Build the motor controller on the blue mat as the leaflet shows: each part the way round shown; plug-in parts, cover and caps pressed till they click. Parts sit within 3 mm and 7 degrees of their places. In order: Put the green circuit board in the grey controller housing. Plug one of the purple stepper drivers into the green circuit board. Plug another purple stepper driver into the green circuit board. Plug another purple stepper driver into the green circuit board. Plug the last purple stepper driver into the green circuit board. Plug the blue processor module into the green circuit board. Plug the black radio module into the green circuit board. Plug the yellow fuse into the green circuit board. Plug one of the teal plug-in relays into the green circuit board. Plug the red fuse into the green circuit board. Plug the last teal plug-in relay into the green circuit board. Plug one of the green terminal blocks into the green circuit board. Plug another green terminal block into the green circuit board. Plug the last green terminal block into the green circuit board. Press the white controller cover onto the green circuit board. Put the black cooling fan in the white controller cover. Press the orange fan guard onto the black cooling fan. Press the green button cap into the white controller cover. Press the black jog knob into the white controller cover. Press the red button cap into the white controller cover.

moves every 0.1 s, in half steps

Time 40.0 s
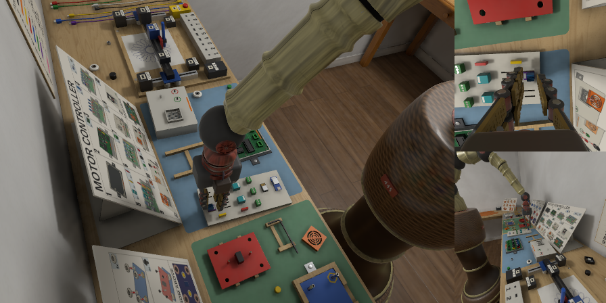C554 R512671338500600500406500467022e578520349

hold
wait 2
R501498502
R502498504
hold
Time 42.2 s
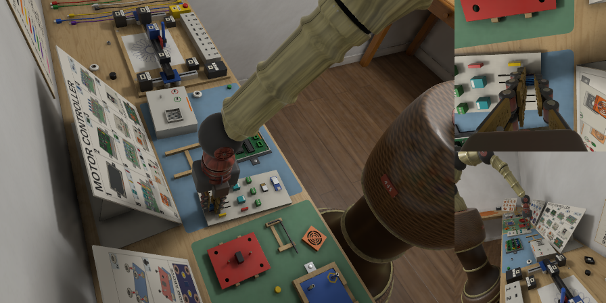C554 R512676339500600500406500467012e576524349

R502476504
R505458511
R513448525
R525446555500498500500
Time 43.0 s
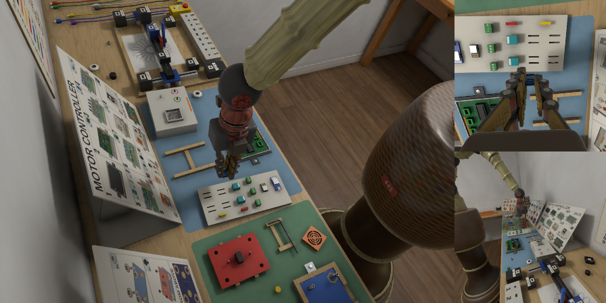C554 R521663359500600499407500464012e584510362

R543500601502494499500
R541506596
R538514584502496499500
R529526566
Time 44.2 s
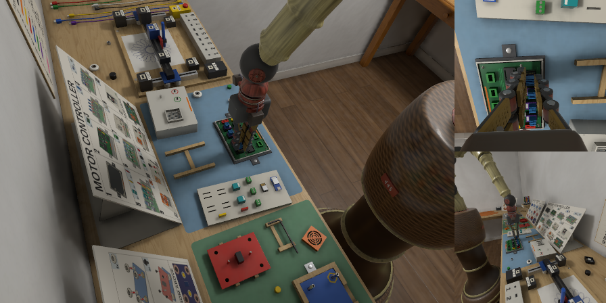C554 R531672386500600500409500459012e584513378

hold
R501496497
R500496496
hold
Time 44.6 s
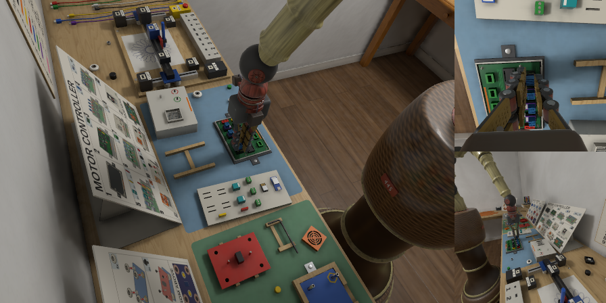C554 R531672385500600500409500459012e584513377

hold
R504496498
hold
R502498499
R503500501
R503502501
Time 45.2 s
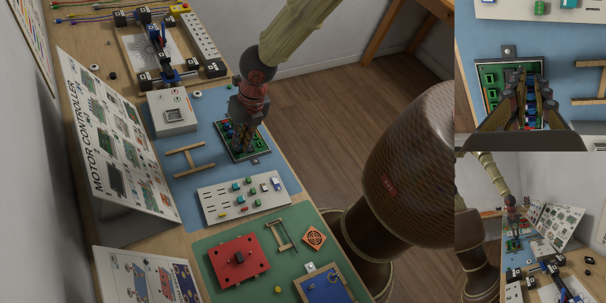C554 R531673385500600500409500459012e584513377

R503502501
R502504499
R504506498
R504510498
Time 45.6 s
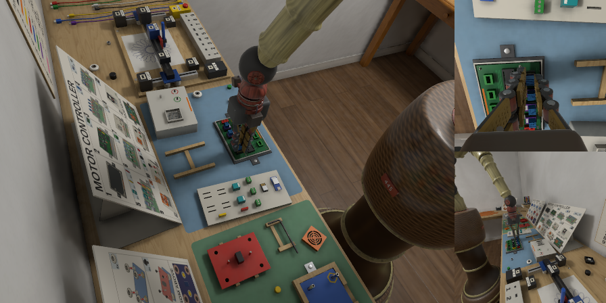C554 R531674385500600500409500459012e583514378

R506514499
R510518498
R511522500
R511522500
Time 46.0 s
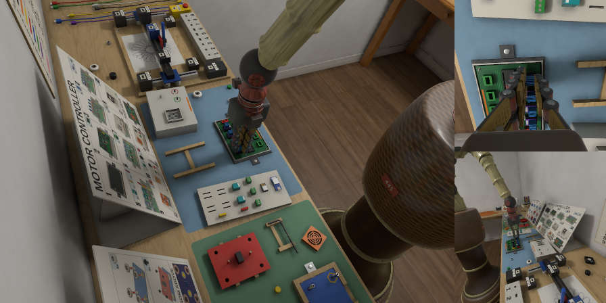C554 R531675385500600500409500459012e583515378

R510520498
R508516499
R507512497
R505506498
R504500498
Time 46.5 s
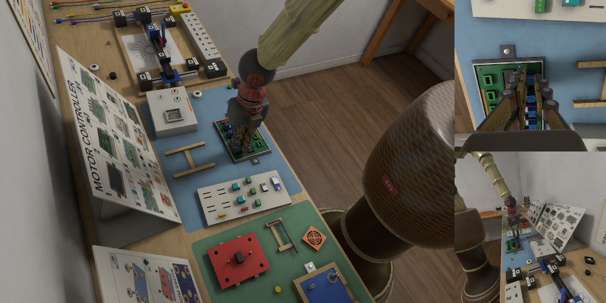C554 R531675385500600500409500459012e583515378

R504498498
hold
hold
R504498498500500500510
R504498498500500500507
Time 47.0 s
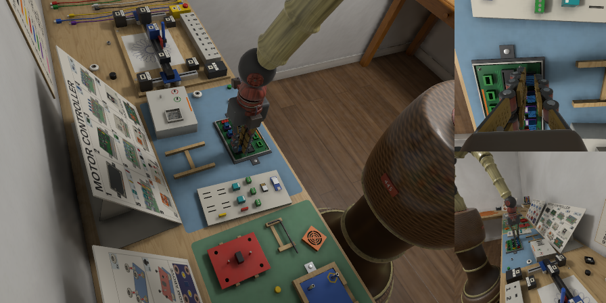C554 R531675385500600500409500459012e583515378

hold
hold
hold
hold
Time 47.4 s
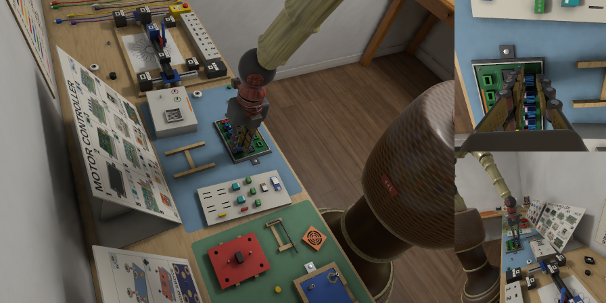C554 R531675385500600500409500459019e583515378

hold
hold
R507482497500500500504
R513466490
R534462467500502500500
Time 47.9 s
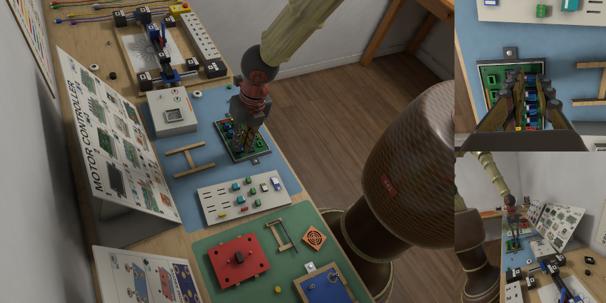C554 R532671384500600500409500459019e585512377

R558470443500506500500
R575484427500508500500
R578492424500508500500
R578500425499508498500
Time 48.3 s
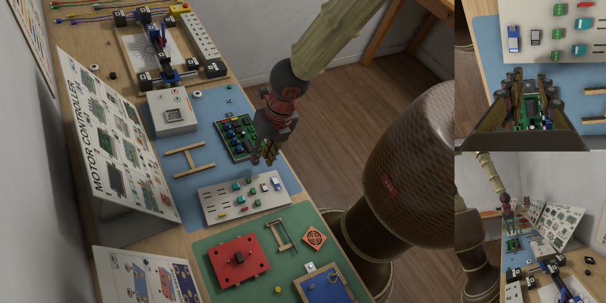C554 R547669370500600500407500464023e591505369

R571504433499508498500
R552514450500506500500
R531522471
R515516489
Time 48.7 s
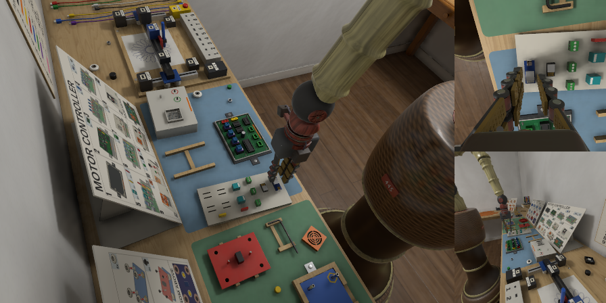C554 R556672360500600501405500467023e593505362

hold
hold
hold
hold
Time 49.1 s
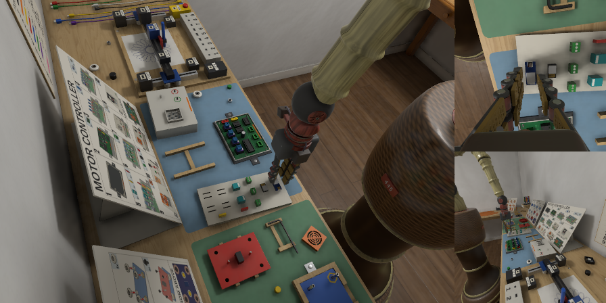C554 R557672360500600500405500467023e593505362

Re481502502
hold
hold
R500504500
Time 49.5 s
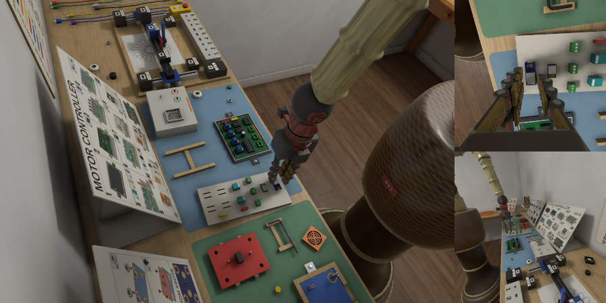C554 R557673360500600500405500467023e592505362

R500512500
R502516499
R502514499500500500485
R503508501
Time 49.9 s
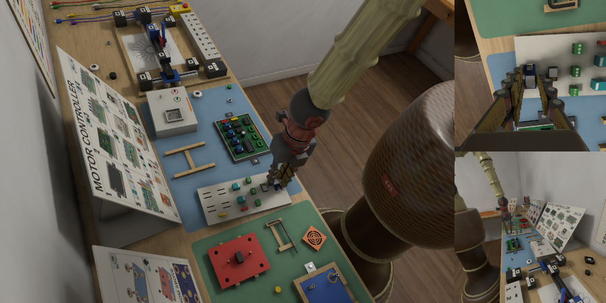C554 R556676360500600500405500467023e590508362

hold
hold
hold
hold
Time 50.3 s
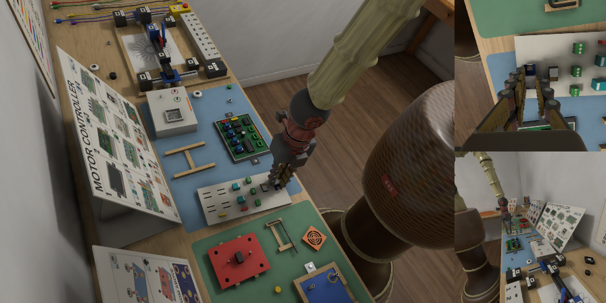C554 R557676360500600500405500467015e590508362

hold
hold
hold
hold
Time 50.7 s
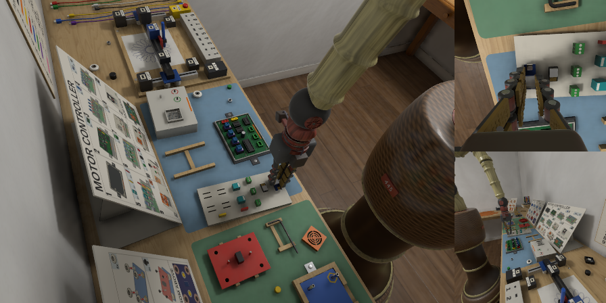C554 R556676360500600500405500467014e590508362

hold
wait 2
R502488504
R502478504
R496458511
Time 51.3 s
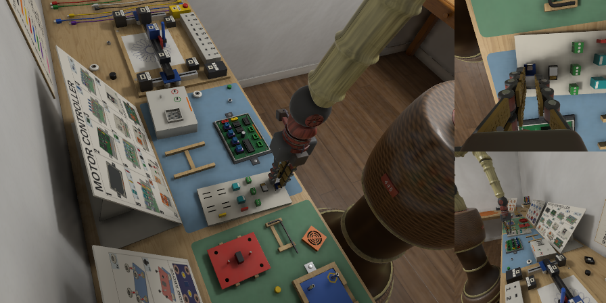C554 R556675361500600500405500467014e591506362

R490446522500498500500
R472446550500496500500
R457460576499494498500
R445478593499492498500
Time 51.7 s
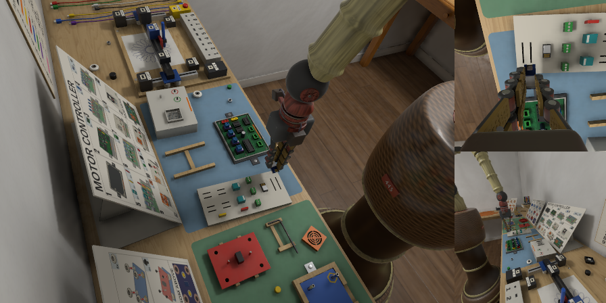C554 R551665370500600500406500465014e594501368

R445496597500492500500
R450514593503494501500
R457528581503494501500
R473534552
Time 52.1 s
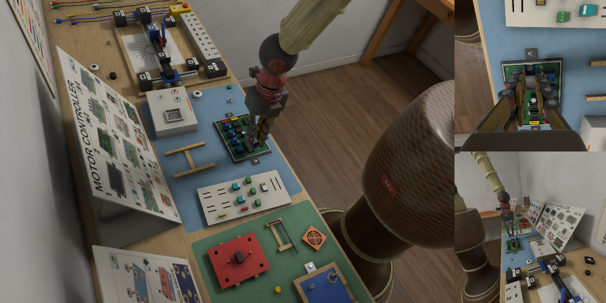C554 R540667389501600499408501460014e589506380

R488534523
R499520503
R504506498
hold
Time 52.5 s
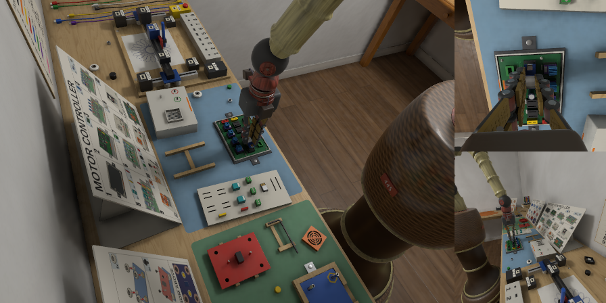C554 R538672392501600500408501460014e587511382

hold
R502500499500498500500
R503502497
R503504497500498500500
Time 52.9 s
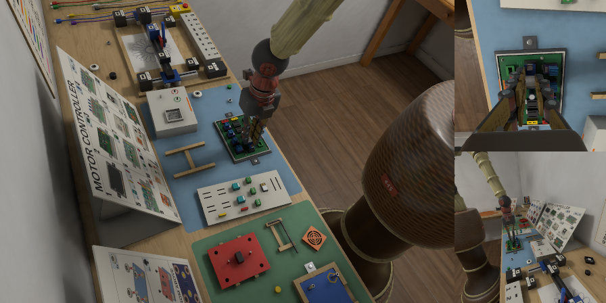C554 R538673392501600500409501459014e586511382

R503502497
R505504498
R504506500
R506512499
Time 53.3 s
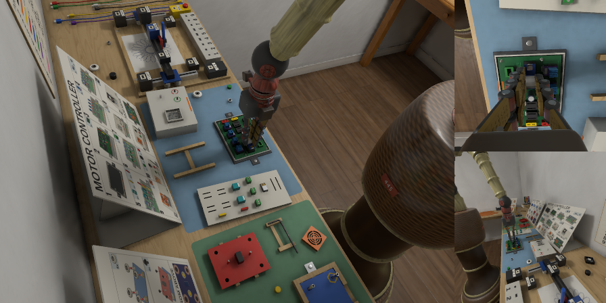C554 R538674391500600500409500459014e586512382

R508516499
R508522499
R510524498
R510524498
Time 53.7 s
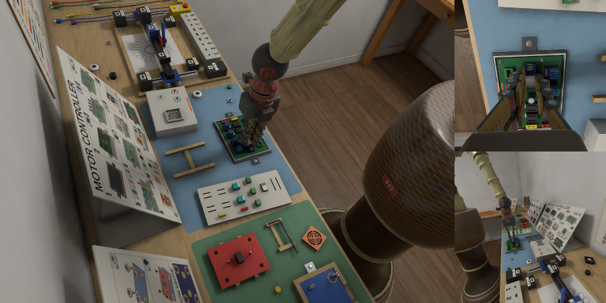C554 R538675391500600500409500459014e585513382

R510518498
R508514499
R506508499
R506502499
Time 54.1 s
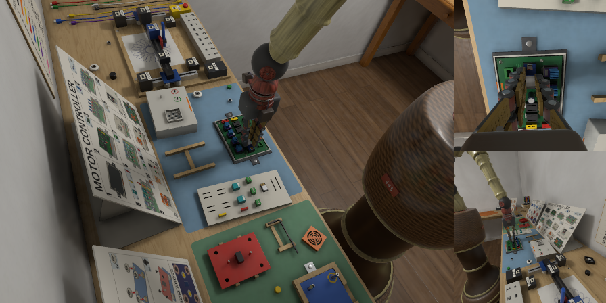C554 R538675391500600500409500459014e585513382

R504498500
hold
hold
R504498500500500500510
R504498500500500500507
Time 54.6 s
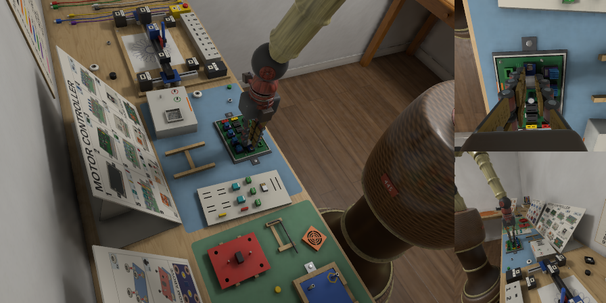C554 R538675391500600500409500459014e585513382

hold
hold
hold
R504498498
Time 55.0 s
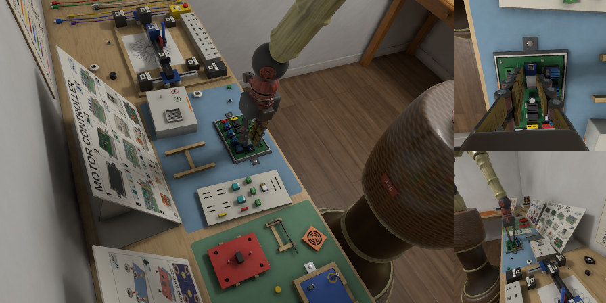C554 R539675392500600500409500459021e585513382

hold
hold
hold
hold
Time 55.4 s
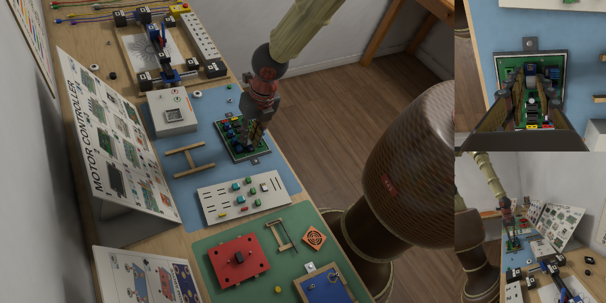C554 R539675392500600500409500459021e585513382

R504478494
R508458483
R515448450500504500500
R528458415500506500500
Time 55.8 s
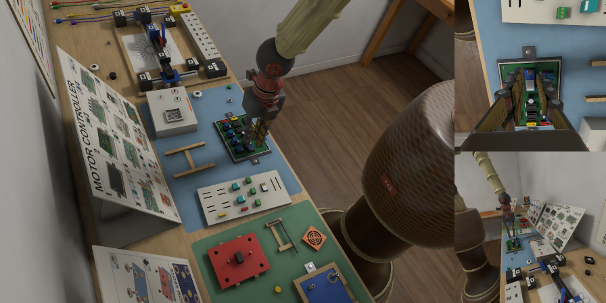C554 R540668385500600500408500460021e589507379

R530474392500508500500
R533488387500508500500
R532504387497508499500
R530516397497508499500
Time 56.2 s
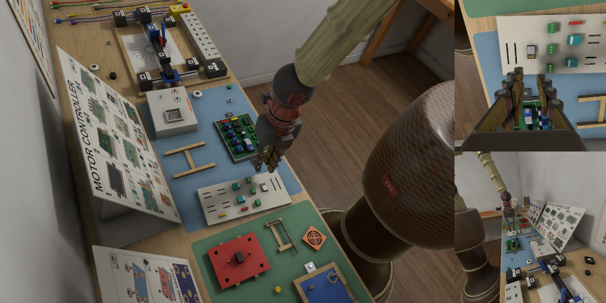C554 R547667362500600501406500465021e592503365

R522530427
R513534461
R505524487
R504508498498502501500
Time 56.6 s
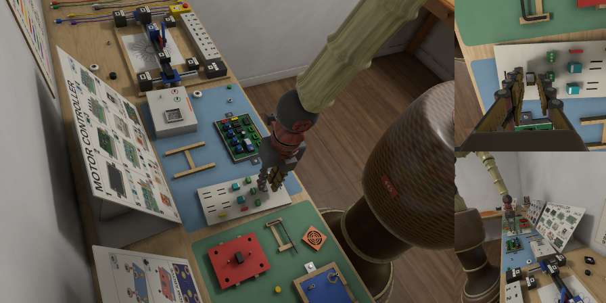C554 R548673354500600500406501467021e590507358

hold
hold
R501504502
R502512504
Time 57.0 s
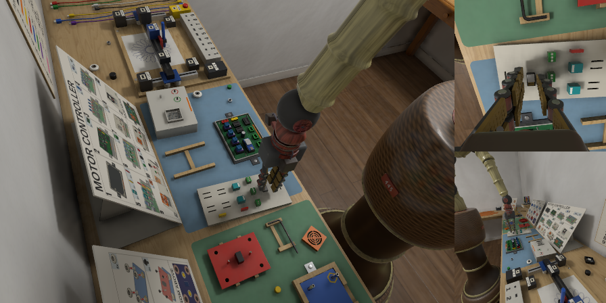C554 R549673355500600500405500468021e589507358

R502516504
R502512504500500500486
R503506501
R503502501
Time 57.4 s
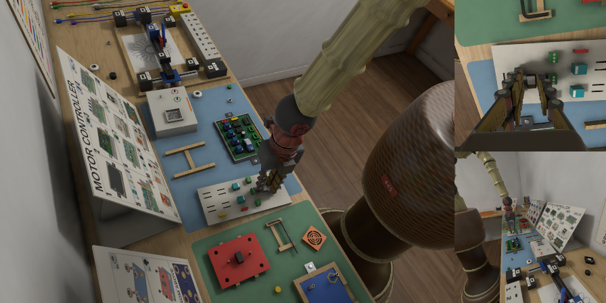C554 R549676355500600500405500468021e588510358

hold
hold
hold
R503498501
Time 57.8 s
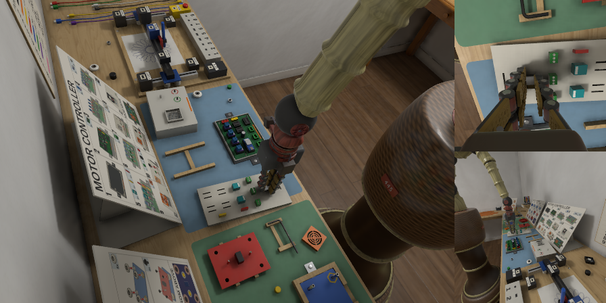C554 R549676355500600500405500468012e588510358

hold
hold
R503490501
R502478504
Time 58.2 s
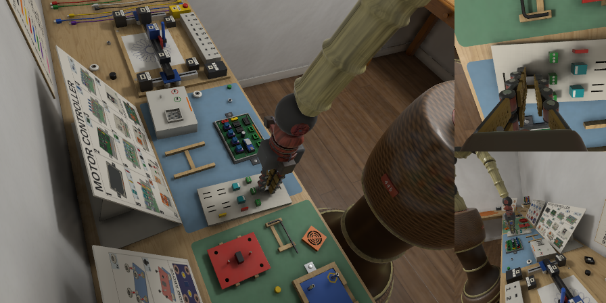C554 R549676355500600500405500468012e588510358

R500460511
R497448523
R492446552500498500500
R486454581500496500500
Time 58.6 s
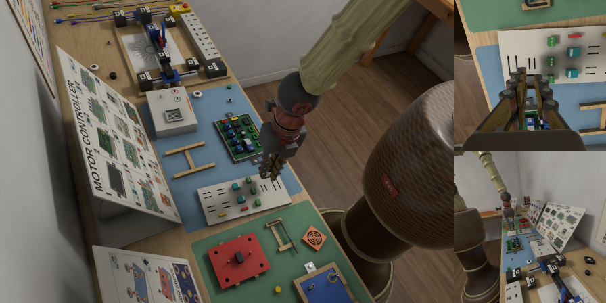C554 R548666362500600500406500467012e592503362

R484468601500496500500
R480482607500496500500
R481492609502496499500
R483498609502494499500
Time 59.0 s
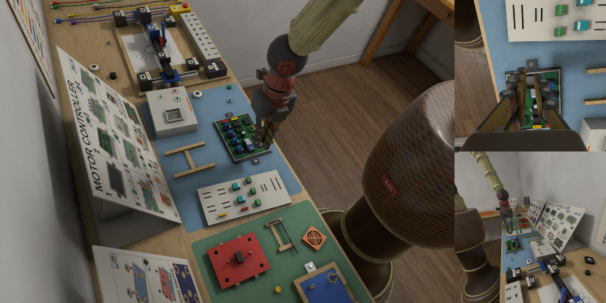C554 R544663384500600499407500464012e593502375

R482498607503494501500
R483502604503496501500
R484506597503496501500
R488516586503496501500
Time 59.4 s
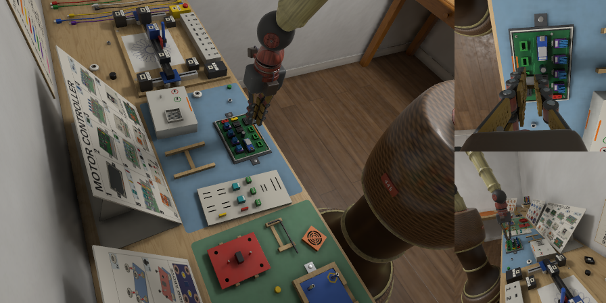C554 R540664405500600499408500460012e592505388

R490526566
R494534544503498501500
R496532521
R499524507
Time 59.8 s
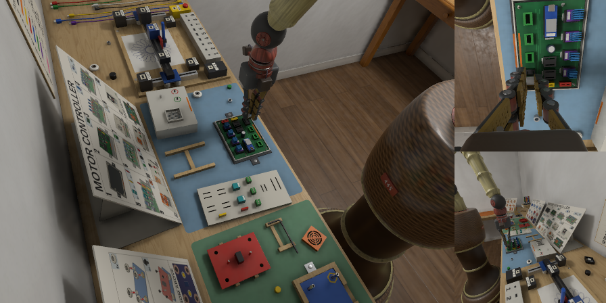C554 R538671414500600500409500459012e589512395

R502512499
hold
hold
hold
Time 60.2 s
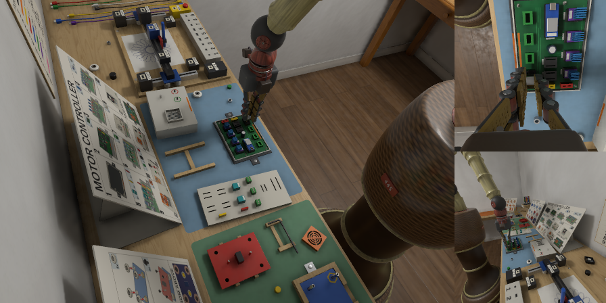C554 R538672414500600500409500459012e588513395

R504500498
R503502497
R503502497
R501502497
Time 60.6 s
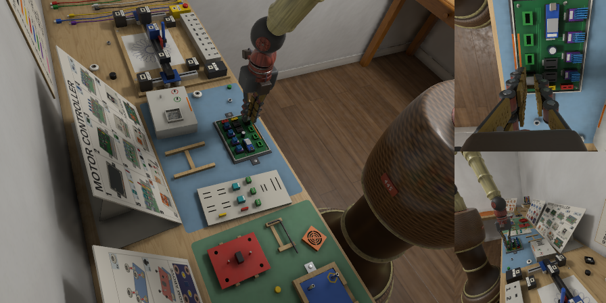C554 R538673413500600500409500459012e588513395

R502504499
R504506498
R505510498
R507516497
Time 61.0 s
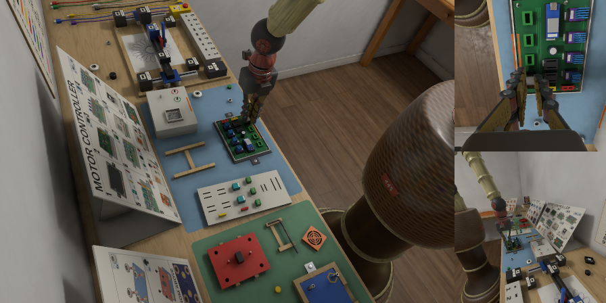C554 R538674413500600500409500459012e587514395

R507520497
R507522497
R509520496
R509518496
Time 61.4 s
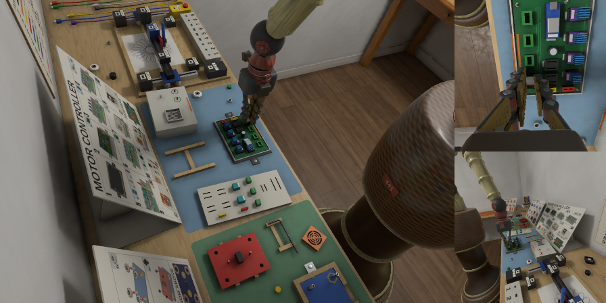C554 R538675413500600500409500459011e587515395

R507514497
R505508498
R505502498
R504498498
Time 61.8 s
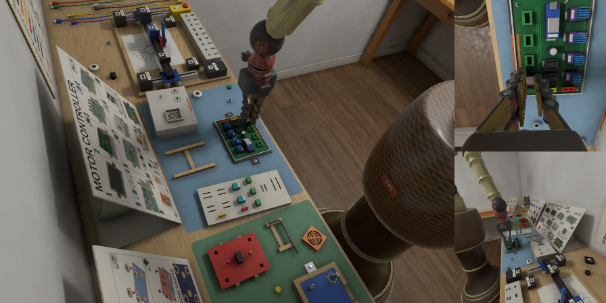C554 R538675413500600500409500459011e587515395

hold
hold
R504498498500502500510
R504498498500502500507
hold
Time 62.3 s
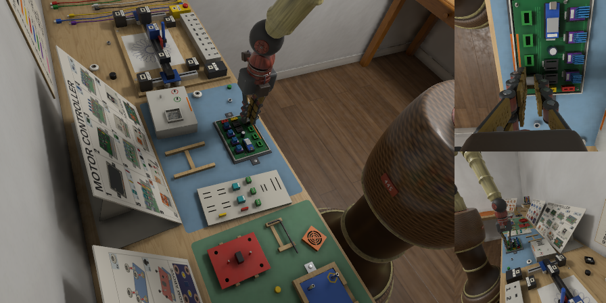C554 R538675413500600500408500460011e587515395

hold
hold
hold
hold
